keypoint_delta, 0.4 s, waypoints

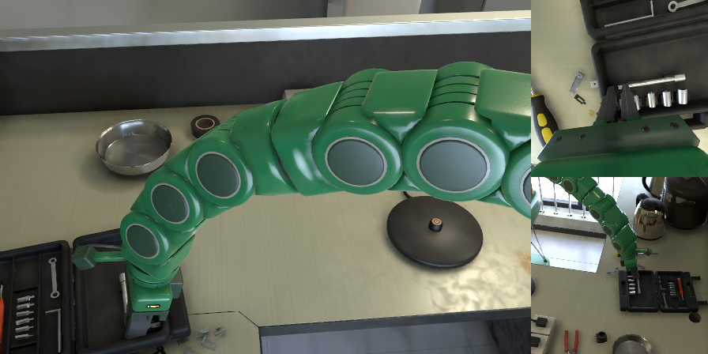R -189 731 472, -30 95 -8, -27 -1 96, 12. Camera 759, 0 68 74, 100 0 0

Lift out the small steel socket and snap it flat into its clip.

R501501500498501506501501494
